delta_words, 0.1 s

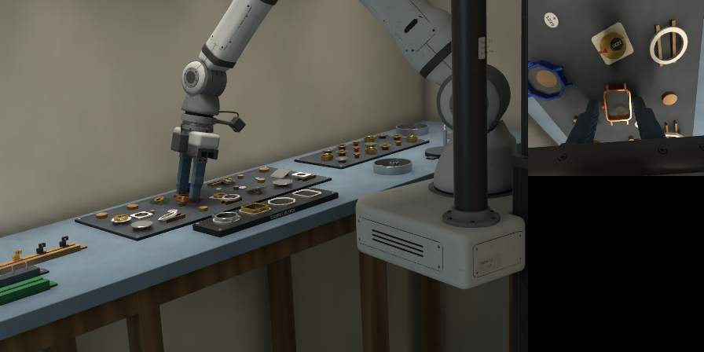R -178 429 1692, -21 97 -14, 54 0 -84, 43. Camera 454, -2 23 97, 100 6 0

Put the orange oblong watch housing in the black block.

R down 2 near 1 tipaway 0
